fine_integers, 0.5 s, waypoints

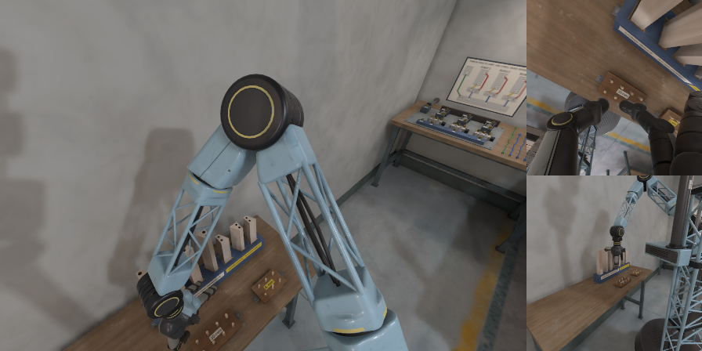R 327 386 184, 6 -4 -100, 91 -41 7, 16, tips 0 -21 176, 30 122 159, 0 19 178, -30 125 157. Base. Camera 25 193 1020, 76 -10 -64, -13 -99 0
32726,38629,18423,25844,16673,538,1645,0,-2093,17581,3034,12208,15937,0,1882,17781,-3034,12492,15669,0,0,0

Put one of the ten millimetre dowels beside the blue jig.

32920,38709,6378,25840,16712,543,1613,0,-2133,17561,3034,12482,15676,0,1900,17817,-3034,12484,15694,13,0,0
